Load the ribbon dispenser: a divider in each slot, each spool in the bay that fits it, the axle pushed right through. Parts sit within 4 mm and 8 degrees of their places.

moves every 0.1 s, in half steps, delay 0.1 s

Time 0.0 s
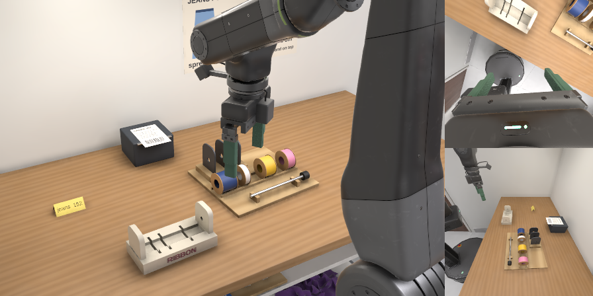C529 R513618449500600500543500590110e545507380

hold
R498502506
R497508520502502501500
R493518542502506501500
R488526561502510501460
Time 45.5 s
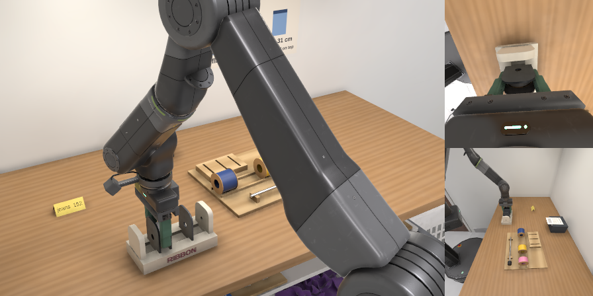C529 R470672461500600501446499584055e499539414

R501500498499500502510
hold
R501498498
hold
hold
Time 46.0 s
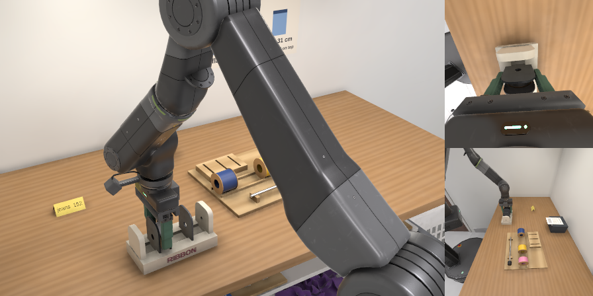C529 R470672461500600500446500584065e499539414

hold
R501484498
R501466498
R501442498
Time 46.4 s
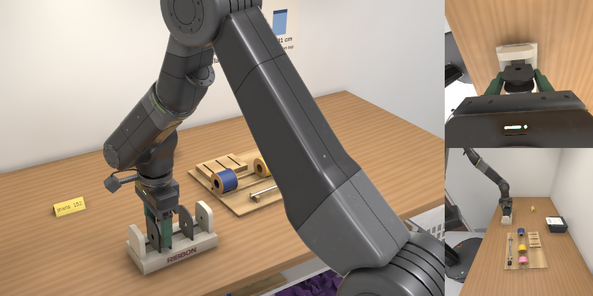C529 R470670461500600500446500584065e499538414

R505426504501500498505
R525428524
R548442549500500500500
R563468569
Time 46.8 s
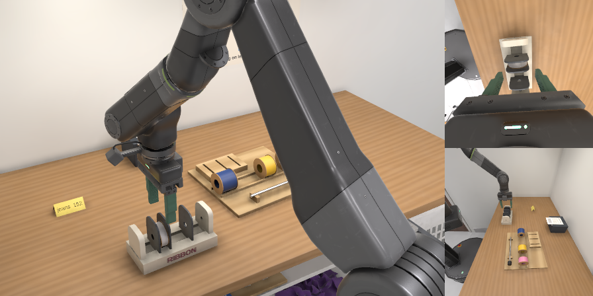C529 R473655465500600501446499584070e506531410

R571490578
R573500579500498500500
R573500579
R575500580
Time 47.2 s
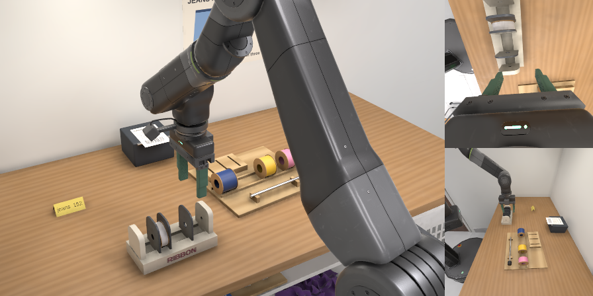C529 R489653482499600500446500584070e515531418

R575500580
R573500579
R573500579
R574500577501498498500
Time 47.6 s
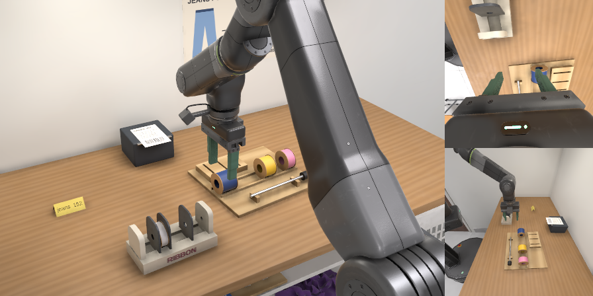C529 R503653498499600500445500584070e522536429

R574500577
R573498579
R573498579
R573500579
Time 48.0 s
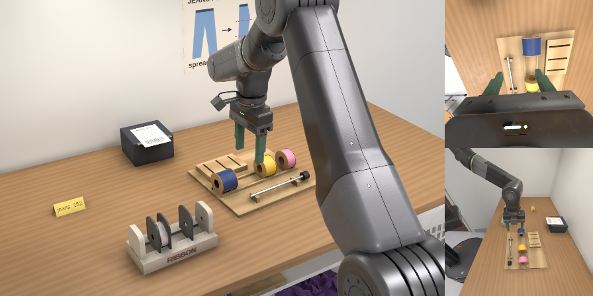C529 R519654516500600500445500583070e530543440

R573504579
R571510578500498500500
R570516574
R560524564
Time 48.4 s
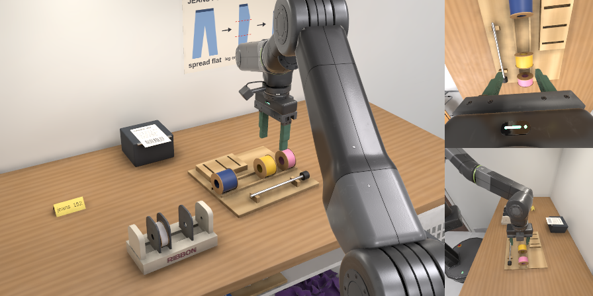C529 R537655537500600499444500583070e537555452

R546532548
R526532528
R513526510
R504512501
